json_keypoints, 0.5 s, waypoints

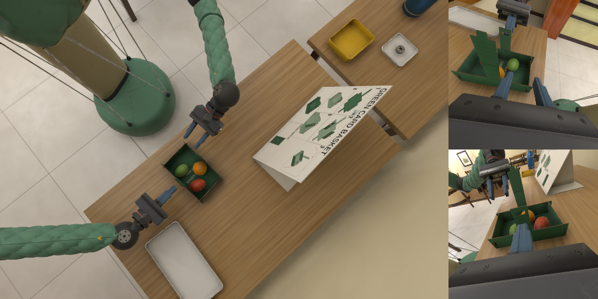R 693 -336 872, 22 92 -31, 97 -23 0, 0. L 666 -151 892, -20 -84 -51, -97 23 0, 42. Camera 847 -243 1759, -7 14 -99, 87 50 0
{"right": {"points": [666.6, -446.9, 909.5, 683.6, -333.6, 872.5, 703.0, -338.3, 872.4]}, "left": {"points": [689.5, -50.7, 953.3, 635.6, -143.8, 891.6, 696.3, -158.1, 891.6]}}

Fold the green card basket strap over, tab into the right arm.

{"right": {"points": [667.3, -446.3, 908.9, 684.3, -333.1, 871.8, 703.7, -337.8, 871.6]}, "left": {"points": [749.2, -37.6, 939.1, 685.9, -144.7, 920.0, 760.3, -161.6, 920.4]}}
